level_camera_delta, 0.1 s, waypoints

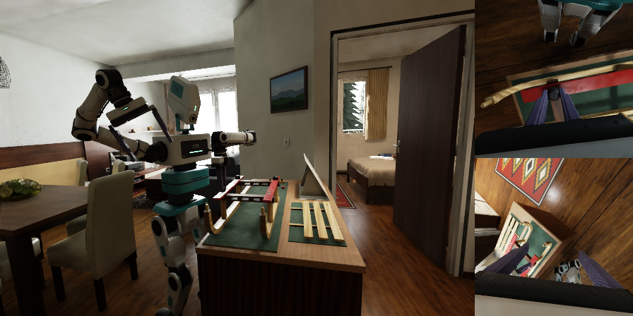R -303 58 758, 40 91 10, -89 42 -19, 128. L -91 301 1081, 1 100 0, 32 0 95, 30. Base. Camera 504, -1 14 99, 100 5 0

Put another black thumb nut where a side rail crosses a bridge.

R499500500500501500500 L500503500500527500490 B500500500
